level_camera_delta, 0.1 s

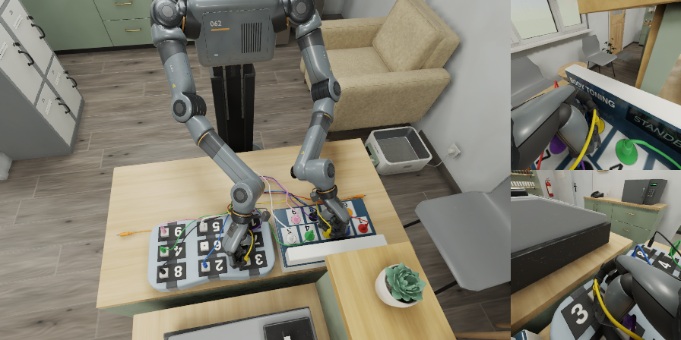R -4 867 227, 40 83 -38, -78 9 -62, 0, tips 13 35 107, 25 56 110, 6 45 63, -14 43 56. L 264 868 318, -24 87 -43, -93 -7 37, 0, tips 14 -35 108, 25 -56 111, 6 -45 64, -14 -43 56. Base. Camera 945, 2 84 54, 100 -3 0

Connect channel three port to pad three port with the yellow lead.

R500498499500500500500t507521489i498479484m500500500r500500500 L500499501500500500500t507479488i498522483m500500500r500500500 B500500500
